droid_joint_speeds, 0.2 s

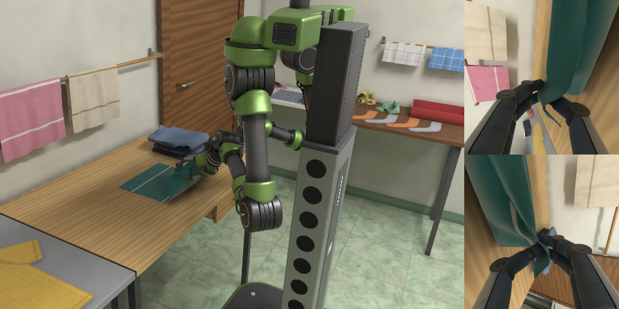R joints -49 -28 141 -22 -94 46, 385 -90 954, 93 -5 -37, 37 -1 93, 0, tips 0 -3 141, 12 5 144, -12 6 145. L joints -44 -31 141 -20 -90 44, 387 109 944, 93 5 -37, -37 -2 -93, 0, tips 0 3 145, 12 -4 147, -12 -5 147. Torso joints 611. Base. Camera -397 1257 1631, 41 -82 -41, -88 -46 5

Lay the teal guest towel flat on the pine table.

[-0.10, -0.11, -0.02, 0.03, 0.11, 0.12, 1.00, 0.000, 0.000, 0.000, 0.000, 0.000, 0.000, 0.000, 0.000, 0.000, -0.12, -0.07, -0.04, 0.00, 0.01, 0.15, 1.00, 0.000, 0.000, 0.000, 0.000, 0.000, 0.000, 0.000, 0.000, 0.000, 0.000, 0.000, 0.000, 0.00]
